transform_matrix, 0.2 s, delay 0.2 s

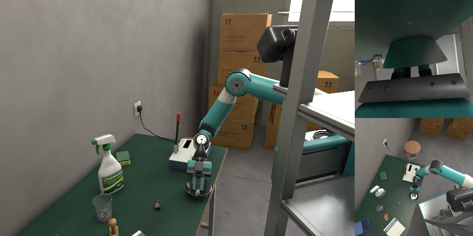R 377 350 718, -63 32 -70, -45 -89 -1, 17. Camera -369 656 1355, 88 -27 -39, -29 -96 -1
matrix: 0.632 -0.447 -0.633 0.377 -0.311 -0.895 0.321 0.350 -0.710 -0.006 -0.705 0.718; gripper: 0.017

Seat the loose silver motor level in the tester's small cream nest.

matrix: 0.633 -0.447 -0.633 0.377 -0.312 -0.895 0.320 0.350 -0.709 -0.005 -0.705 0.719; gripper: 0.032
